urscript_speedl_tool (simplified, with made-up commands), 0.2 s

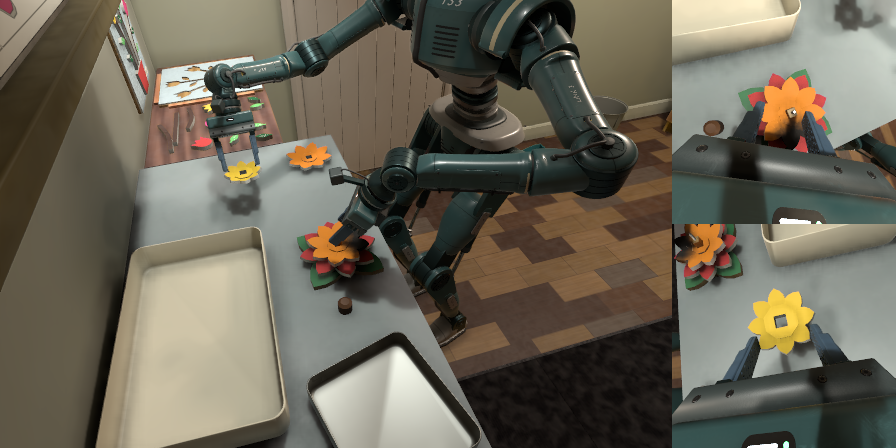R -267 585 871, 17 82 -55, -96 1 -29, 70. L -20 593 627, -53 83 20, 29 -4 96, 53. Base. Camera 702, -3 68 73, 100 5 0

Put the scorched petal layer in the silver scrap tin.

right: speedl(in_tool([0.000, 0.000, 0.000, 0.00, 0.00, 0.00]), a=5)
right: rq_move(98)
left: speedl(in_tool([0.005, 0.050, 0.016, -0.27, 0.02, 0.54]), a=5)
left: rq_move(131)
set_base([0.000, 0.000, 0.00])
